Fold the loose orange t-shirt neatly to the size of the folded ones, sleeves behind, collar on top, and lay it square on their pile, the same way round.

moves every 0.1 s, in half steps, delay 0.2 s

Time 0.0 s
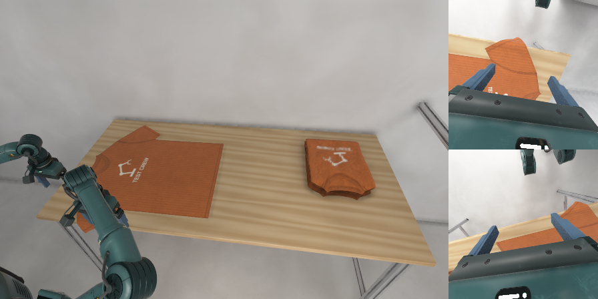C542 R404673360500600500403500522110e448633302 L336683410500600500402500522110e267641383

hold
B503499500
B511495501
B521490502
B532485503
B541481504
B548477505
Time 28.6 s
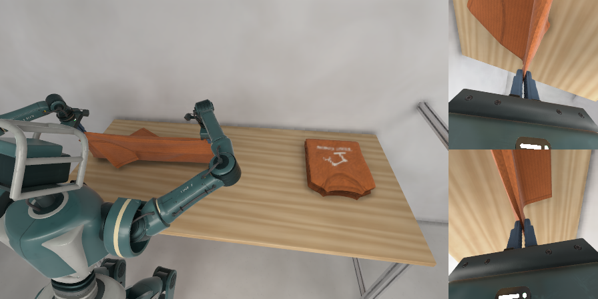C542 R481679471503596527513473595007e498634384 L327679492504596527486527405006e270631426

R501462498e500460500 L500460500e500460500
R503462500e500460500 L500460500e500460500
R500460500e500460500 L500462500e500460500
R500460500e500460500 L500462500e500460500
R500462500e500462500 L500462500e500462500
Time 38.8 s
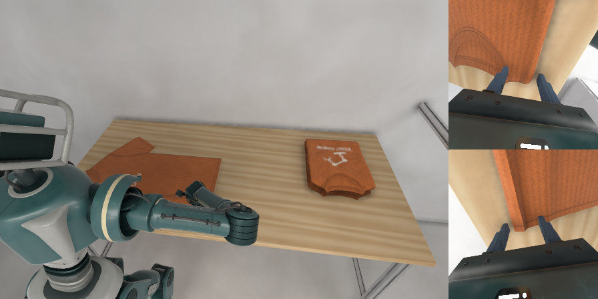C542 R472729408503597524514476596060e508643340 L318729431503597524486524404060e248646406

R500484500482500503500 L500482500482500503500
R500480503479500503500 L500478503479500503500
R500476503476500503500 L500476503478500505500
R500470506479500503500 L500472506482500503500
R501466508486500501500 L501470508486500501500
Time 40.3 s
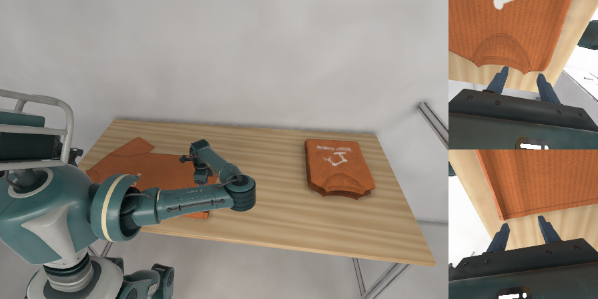C542 R474707428499600496514504599060e508639365 L321708450499600496486496401060e256638419

R509484555506500500500 L509486555e516486521
R509488555 L508488556504500498500
R507492553503500500500 L509492555
R507496553503500500500 L507496553503500500500
R507496553 L507498553
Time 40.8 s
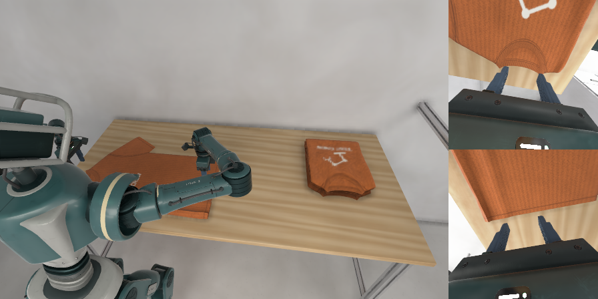C542 R476704443500600499514501599060e506637376 L324704465500600499486499401060e261636425

R507500553 L507500553
R507504550 L507504550
R507504548 L507504548
R506504542501500498500 L506504542502500501500
R507504538 L505506538
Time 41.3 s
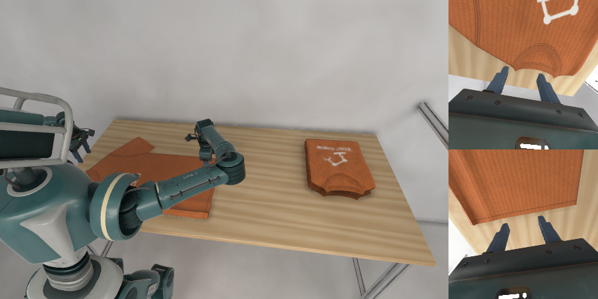C542 R478704457499600500514500599060e501637387 L326704479500600499486499401060e268636432

R507506532 L504506532
R504506527 L504506527e518496513
R502504523e489498517 L503504521
R503502518e491496514 L501502517
R502500513 L501502511
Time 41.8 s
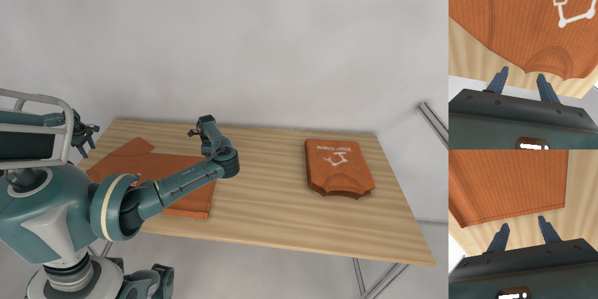C542 R479706465500600500514500599060e498638394 L327706487499600500486500401060e274637436

R500504506 L502504507
hold
hold
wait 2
R503506503 L500504503
R505512507 L502512507
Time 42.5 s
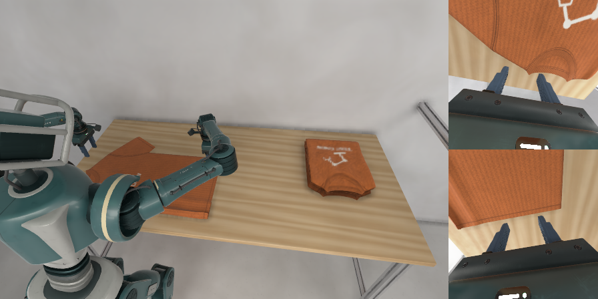C542 R480706467500600500514500599060e497638395 L327706489499600500486500401060e275637437

R505524512 L504526514
R506536518 L504536519
R507542519 L504542519
R507544516 L504544519
R506544515 L504544517
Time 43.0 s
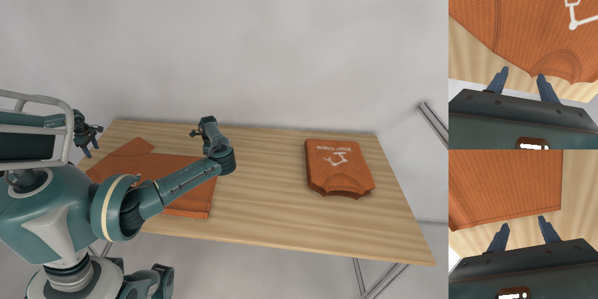C542 R481712470500600500514500599060e494641399 L328712492499600500486500401060e279640440

R504546514 L504544514
R505546512 L504544511
R504544508 L504546508501500498500
R503542505 L503542505
R502538504 L499538504
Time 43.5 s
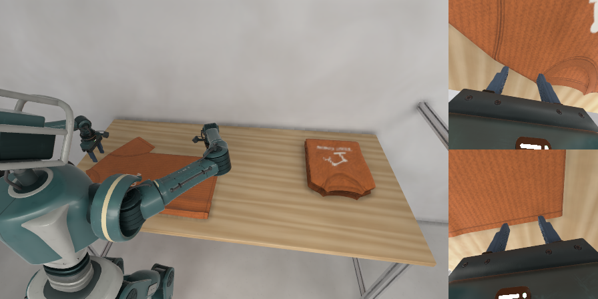C542 R482725474500600500515500599060e490648403 L329725496499600500486500401060e283647442

R500528503 L500528503
R500516500 L502516501
L500506500
R500502500
hold
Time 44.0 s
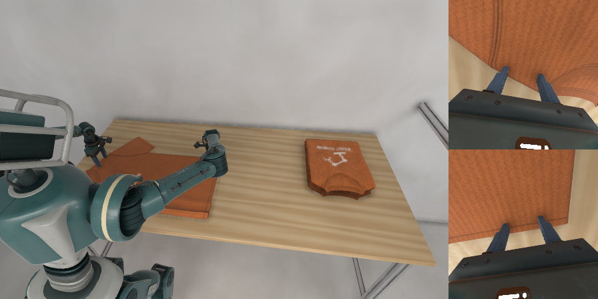C542 R483732474500600500514500599060e489651405 L329732497500600500486500401060e285650443

hold
L500500500
R500502500 L500502500
R500506500 L500506500
R500508500 L500508500
R500506500 L500506500
R500508500 L500508500
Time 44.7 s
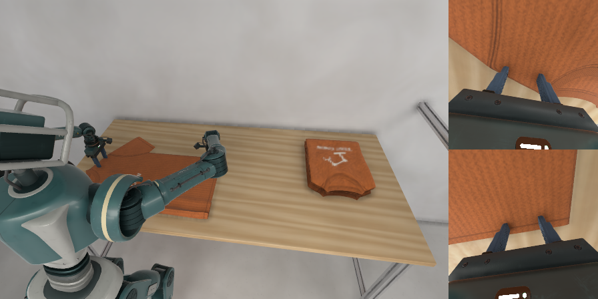C542 R483733474500600500515500599060e488652405 L329733497500600500486500401060e285650443

hold
hold
hold
hold
R498508499500500500494 L500508500500500500495
L501508498
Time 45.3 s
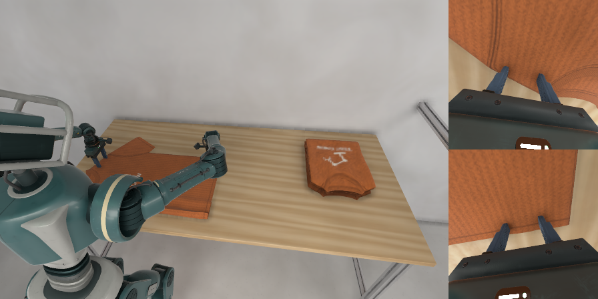C542 R483733474500600500514500599060e488652405 L329733497500600500486500401060e286651443

R500506497 L500508497
hold
R500508497500500500495 L500508494500500500495
R500508494
hold
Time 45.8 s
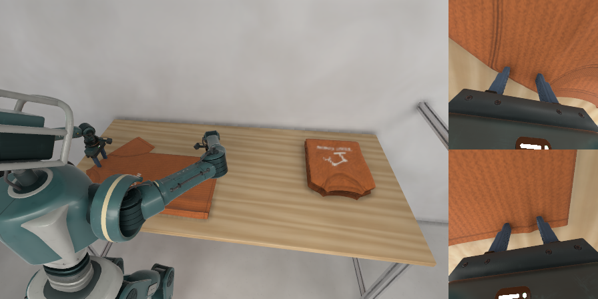C542 R483733474500600501514500599050e488652405 L329733497500600500486500401050e285650442

R501508496 L498508496
R500508494500500500495 L500508494500500500495
L500508494
R501506496 L500508497
R501508496497500500500 L498508496
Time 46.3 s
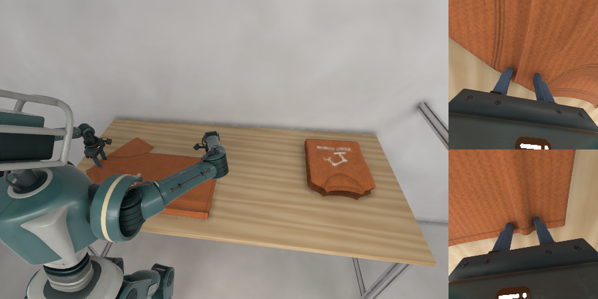C542 R482733473500600501514499599044e489652404 L329733496500600501486501401045e284650442

R501508496497500500496 L500508494499500502495
R500508494 L500508494
R500508494500500500500
L500508494
R501508493500500500495 L500508494498500499495
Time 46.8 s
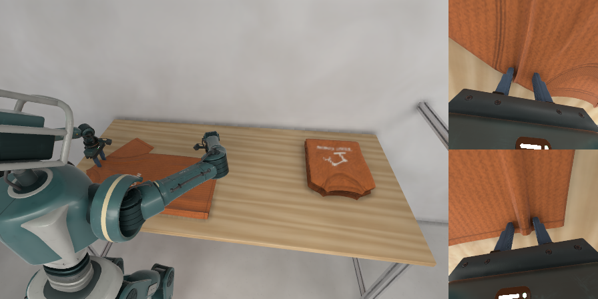C542 R482733473500600501514499599040e490651404 L329733495500600500486500401040e284650442

L500508494
R501508496
R501508496 L498508496
R501508496497500500495 L500508494500500500495
R501508493 L500508494
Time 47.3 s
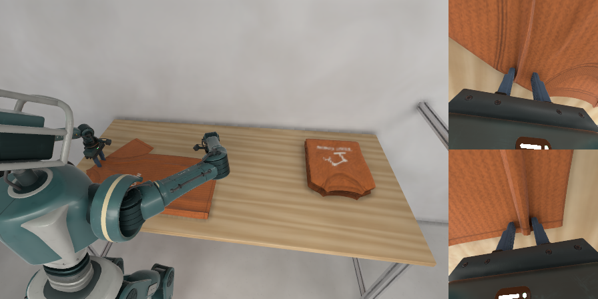C542 R482733472500600501514499599035e490651403 L329733495501600500486500401035e284650442

L498508496
R501508496500500500500 L500508494
R500508494500500500495 L500508494499500502495
R501510493 L498508493
R501508496
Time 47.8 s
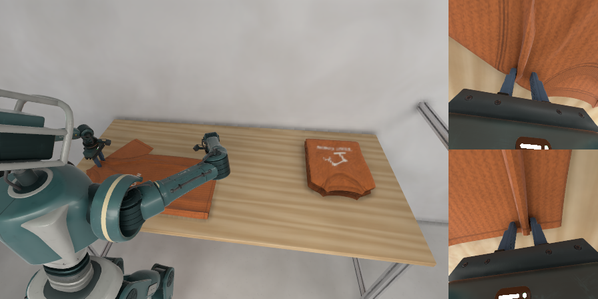C542 R482733471500600501514499599025e491651402 L329733494500600500486500401025e283650441

L498508496
R501508493498500499495 L498508496500500500495
L498508493
R501510496
R501508496 L498508496
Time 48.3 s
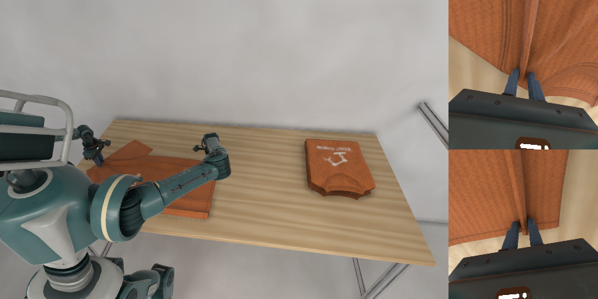C542 R482733470500600501514499599020e491651402 L329733493501600501486501401020e282650441

R501508493499502502494 L498508496499500502495
L498508493
R501510496
L498508496
R501508493498500499495 L500508494497500500495
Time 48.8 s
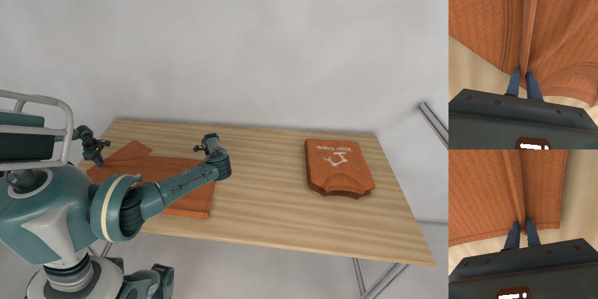C542 R482733470500600501515499599015e492651401 L329733492500600501486501401015e282650441

L498508493
R500510494
L498508496
R501508493499500502495 L498508493499500502495
R501510493499500502495 L498508493499500502495
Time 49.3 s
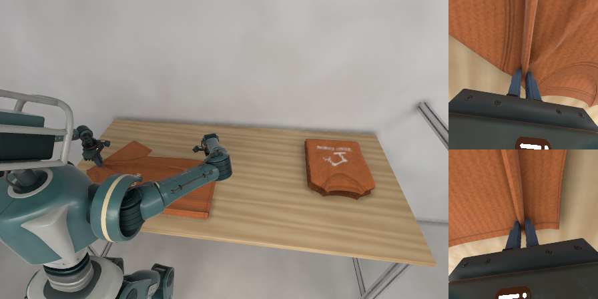C542 R482733469500600501514499599011e492651401 L329733492501600500486500401011e281650441

R501510493
L498508496
R501508493 L498508493
L497508495500500500490
hold
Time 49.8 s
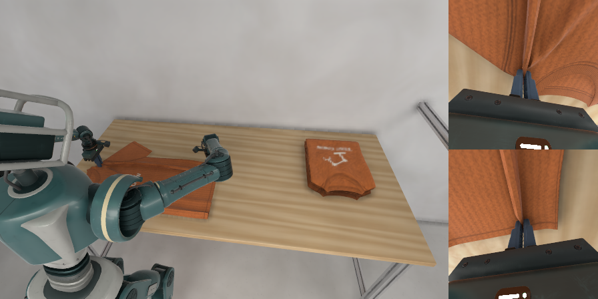C542 R482733468500600501514499599005e493650400 L329733491500600500486500401005e281650440

hold
hold
R501510496 L498510496
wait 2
R502504494496500499500 L496504492497498503500
R502498491 L495500488
R501488490497500500500 L495488488496500502500
R500476484 L494476485
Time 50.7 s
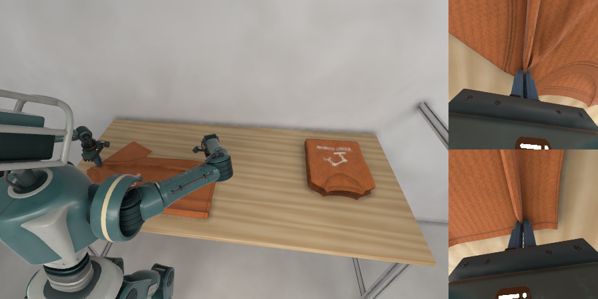C542 R482733468500600500514500599005e493650400 L328733490500600500486500401004e280649440

R498466480 L496466481
R500462479 L495462478
R498462475497500500500 L497462476
R496462473 L495464472497500500500
R496464471496500502500 L495464472496500502500
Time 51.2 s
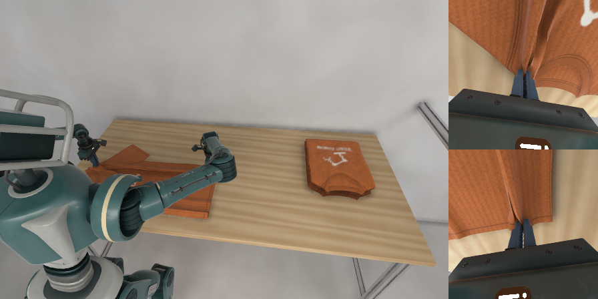C542 R481725463500600499514501599004e497646394 L327725485499600499486499401004e275645437

R496464471494500500500 L496464471496500502500
R497466469494500500500 L495466469494500500500
R497466469494500500500 L495466469494500500500
R496466468 L495466469494500500500
R495466469496500502500 L496466468
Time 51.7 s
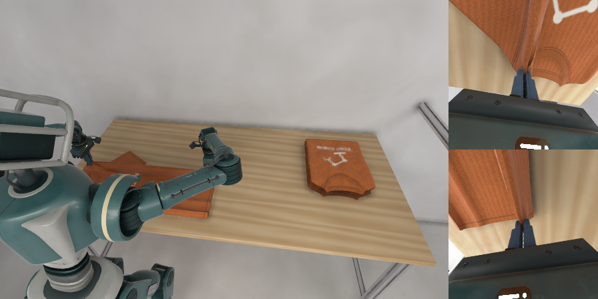C542 R480715455500600495514505599004e501642387 L326716477499600496486496401004e269641433

R496466468 L496466468497500500500
R496466471497500500500 L495466469496498502500
R497468469496500499500 L495468469
R496468468 L496468468497500500500
R496472471497500500500 L496472471497500500500
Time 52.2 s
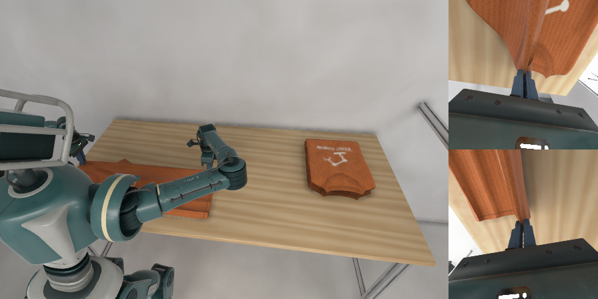C542 R479706446499600493514507599004e504639380 L325706468498600493487493401004e265638429

R498476477 L497476476497500500500
R497484485497500500500 L497484485
R498492490 L498492490
L498496496
R500498500
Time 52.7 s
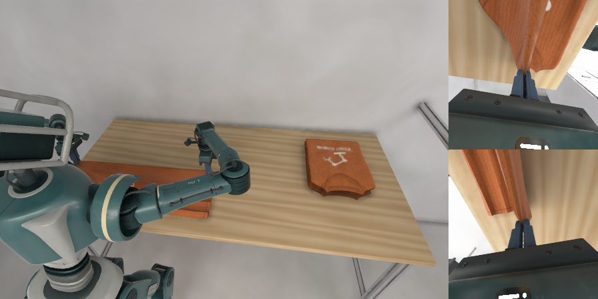C542 R478700440499600491514509599004e506637376 L324700462498600491487491401004e262636426

hold
hold
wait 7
R500496494499502502500 L498496496497502500500
R499490489 L496490492
R497480482499500502500 L496480483497500500500
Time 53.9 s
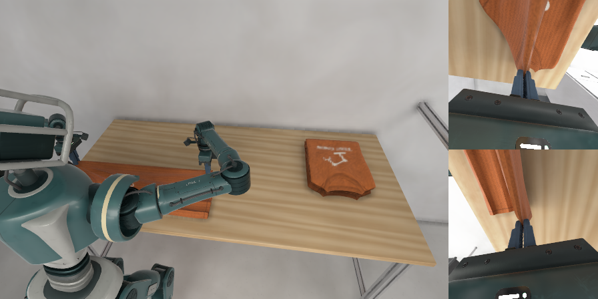C542 R478699439499600490514510599004e506637376 L324699461498600491486491401004e262636426

R496474473496500502500 L495474472494500500500e495486490
R496470468492500501500e503486484 L494470466492500501500
R496466465490500502500e503484484 L496466465490500502500
R496464465490500502500 L494464466490500502500
R494468464492500501500 L493466465490500502500
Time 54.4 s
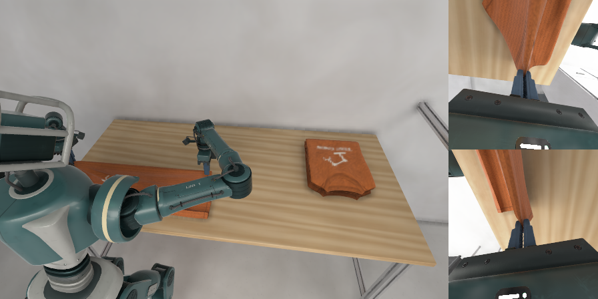C542 R477693433498599486514514598004e507635371 L322693455498599486486486402004e260633423

R494466466492500501500 L494466466492500501500
R496464465490500502500 L496466465492500501500
R496464465490500502500 L494464466490500502500
R494464466492500501500 L494464466490500502500
R494464466492500501500 L494466466492500501500
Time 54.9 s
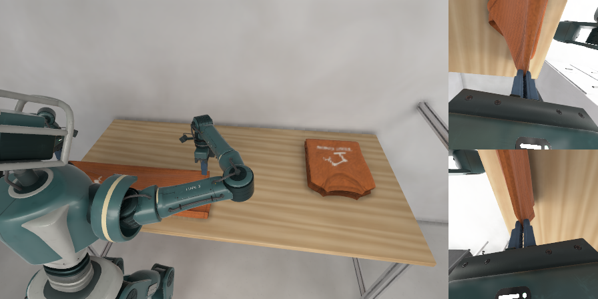C542 R476683423496598478514522597004e508634366 L321684445497598478486478404004e257631420

R494466466492500501500 L494466466492500501500
R496468468492500501500 L495466469493500502500
R496470473493500502500 L496470473493500502500
R497478482494500500500 L497478479
R498486487 L498488487496500502500
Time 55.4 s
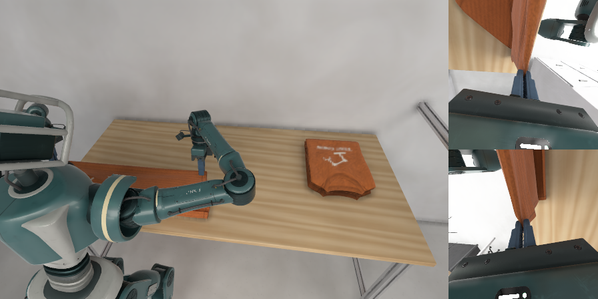C542 R475674414496596472514529595004e508633363 L320674436496596471486471405004e256629417

R500494494497500500500 L498494496
hold
hold
hold
hold
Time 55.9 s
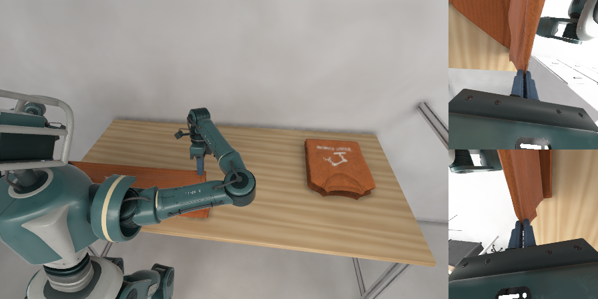C542 R474672412495595469514531594004e508633362 L319672434495595469486469406004e256629417

hold
hold
hold
hold
hold
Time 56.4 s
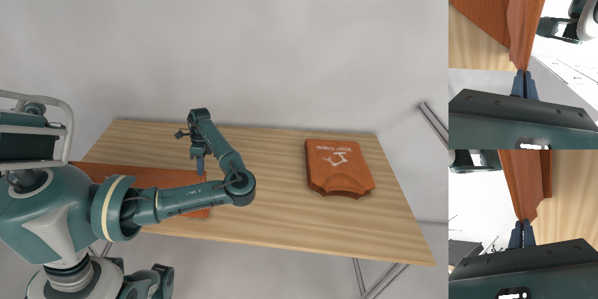C542 R474672412495595469514531594004e508633363 L319672434495595469486469406004e256629417

hold
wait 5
R500502500 L500504500
R499506502500498500500 L500506500500500497500
R500510503 L502510501
R502512507 L500514506
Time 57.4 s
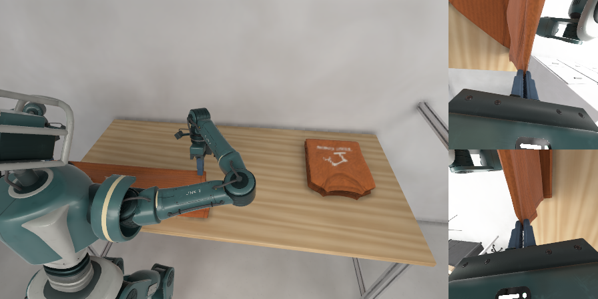C542 R474672412495595469513531594004e508633363 L319672434496595469486469406004e255629417

R502518510 L502518510499500502500
R502522513498500499500 L501520514
R503524515 L501524517
R502526520497500500500 L503528518497500500500
R505528522 L503528521
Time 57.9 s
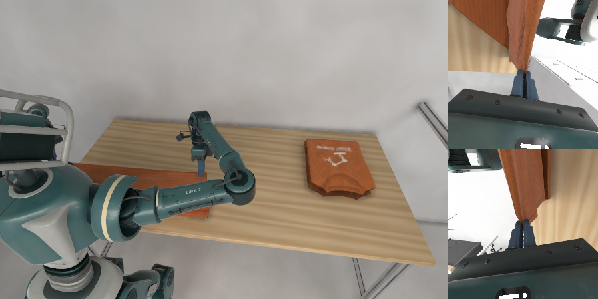C542 R475677415496595468513532594004e508634365 L320678437496595469486468406004e256631418

R505528525497500500500 L503526524497500500500
R505528525 L504526527497500500500
R504526527497500500500e494494526 L504526527497500500500
R504526527 L504526527497500500500
R504524527497500500500 L504526527496500502500
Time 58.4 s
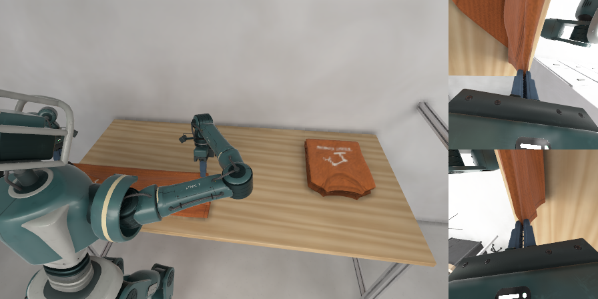C542 R476685422495594465513535593004e507634372 L321685444496594465486465407004e260633423

R505526525496500499500 L504526527
R505526525497500500500 L505526525497500500500e519498518
R502526525497500500500 L503524524497500500500e517500517
R503526524494500500500 L502524525496500502500
R505526525 L502526525494500500500
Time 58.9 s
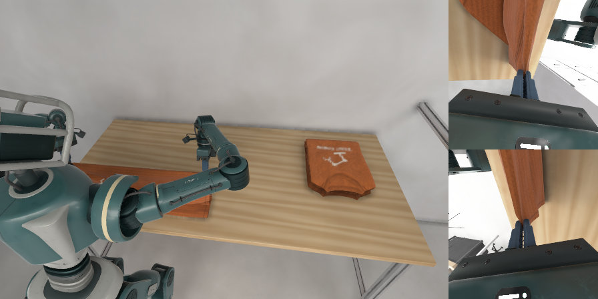C542 R477692429495592462513538592004e504635380 L322692451495592462487462409004e264634428

R504526527497500500500 L504526527
R504526527497500500500 L504526527497500500500
R505526525497500500500 L502526525496500502500
R505526525496500499500 L505526525496500502500
R505526525 L505526525497500500500
